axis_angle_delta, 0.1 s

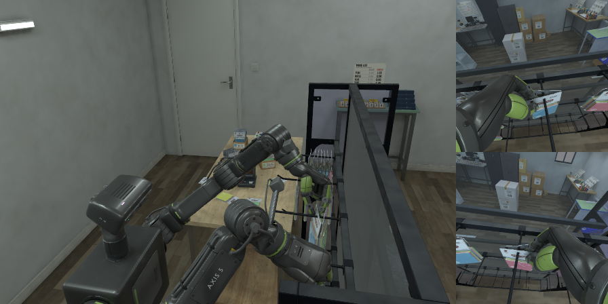R 562 -117 562, 10 46 -88, 97 -26 -3, 0, tips 14 39 124, 23 50 125, 6 51 126, -10 43 56, -22 42 51. L 567 115 560, 6 -46 -89, -97 -22 5, 0, tips 14 -39 124, 23 -51 125, 6 -51 125, -10 -43 56, -22 -41 51. Base. Camera 540 -698 1091, -22 89 -40, 97 23 -4

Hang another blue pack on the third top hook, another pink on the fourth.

right position: -0.3 0.0 0.0; gripper: 0.0; thumb: 0.0 -0.2 0.0; index: 0.0 0.2 0.0; middle: 0.0 0.2 0.0; ring: 0.0 0.0 0.0; little: 0.0 0.0 0.0
left position: -0.3 0.0 0.0; thumb: 0.0 0.2 0.0; index: 0.0 -0.2 0.0; middle: 0.0 -0.2 0.0; ring: 0.0 0.1 0.1; little: 0.1 0.1 0.1
base: 0.0 0.0 0.0
